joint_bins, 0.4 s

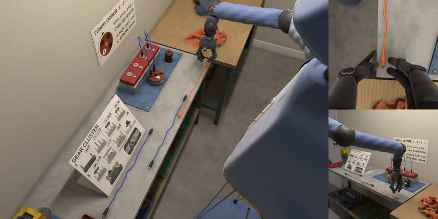R joints 55 50 -67 65 -77 -18 78, 807 -558 855, 0 0 -100, 93 36 0, 21, tips 0 -22 177, 15 21 178, -15 21 178. Torso joints 922. Base. Camera 3 592 2148, 43 -41 -80, -69 -72 -1

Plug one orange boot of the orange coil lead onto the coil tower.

123 123 126 118 137 127 121 34 128 128 128 128 128 128 128 128 128 128 128 128 128
